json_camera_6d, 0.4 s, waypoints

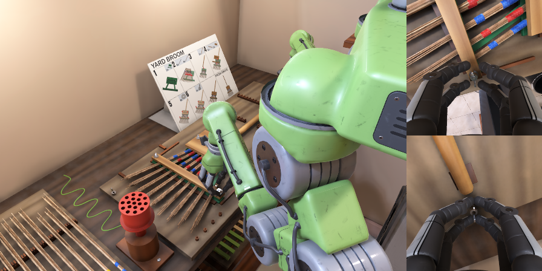R 393 -199 1434, -4 74 67, -50 -60 63, 0, tips 19 -7 147, 18 7 148, -18 8 147, -18 -8 147. L 43 152 925, 1 78 62, 87 -31 38, 12, tips 18 15 146, 18 -14 146, -18 -14 146, -18 14 147. Base. Camera 748, -2 -80 -60
{"right": {"position": [0.393, -0.199, 1.434], "rotation": [-0.864, 0.313, -0.394, -0.502, -0.596, 0.627], "gripper": 0.000, "thumb": [0.019, -0.007, 0.147], "index": [0.018, 0.007, 0.148], "middle": [-0.018, 0.008, 0.147], "ring": [-0.018, -0.008, 0.147]}, "left": {"position": [0.043, 0.152, 0.925], "rotation": [-0.494, -0.540, 0.682, 0.870, -0.312, 0.383], "gripper": 0.012, "thumb": [0.018, 0.015, 0.146], "index": [0.018, -0.014, 0.146], "middle": [-0.018, -0.014, 0.146], "ring": [-0.018, 0.014, 0.147]}, "base": [0.000, 0.000, 0.000]}

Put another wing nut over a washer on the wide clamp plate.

{"right": {"position": [0.385, -0.226, 1.406], "rotation": [-0.855, 0.321, -0.406, -0.517, -0.588, 0.622], "gripper": 0.000, "thumb": [0.019, -0.005, 0.145], "index": [0.018, 0.002, 0.145], "middle": [-0.018, 0.003, 0.144], "ring": [-0.018, -0.003, 0.144]}, "left": {"position": [0.043, 0.148, 0.923], "rotation": [-0.494, -0.540, 0.681, 0.869, -0.312, 0.383], "gripper": 0.013, "thumb": [0.018, 0.015, 0.146], "index": [0.018, -0.014, 0.146], "middle": [-0.018, -0.015, 0.147], "ring": [-0.018, 0.015, 0.147]}, "base": [0.000, 0.000, 0.000]}
